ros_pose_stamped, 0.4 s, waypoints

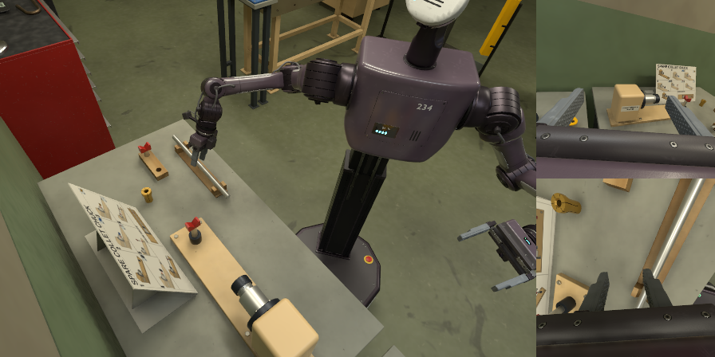R 85 -616 962, 25 -21 -95, -93 22 -30, 45. L 438 198 1238, 53 -84 -11, -83 -54 10, 110. Base. Camera 905 -209 1928, -63 -11 -77, -23 97 5
right_pose: {position: {x: 0.0850, y: -0.6160, z: 0.9623}, orientation: {x: -0.603, y: 0.780, z: -0.161, w: 0.038}}
right_gripper: {position: 0.0449}
left_pose: {position: {x: 0.4377, y: 0.1981, z: 1.2378}, orientation: {x: 0.672, y: -0.325, z: 0.565, w: 0.351}}
left_gripper: {position: 0.1100}
base: {forward: 0.0000, left: 0.0000, turn_left: 0.000}

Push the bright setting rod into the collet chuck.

right_pose: {position: {x: 0.0126, y: -0.6437, z: 0.8943}, orientation: {x: -0.435, y: 0.886, z: -0.144, w: 0.068}}
left_pose: {position: {x: 0.4375, y: 0.1980, z: 1.2380}, orientation: {x: 0.672, y: -0.325, z: 0.565, w: 0.351}}
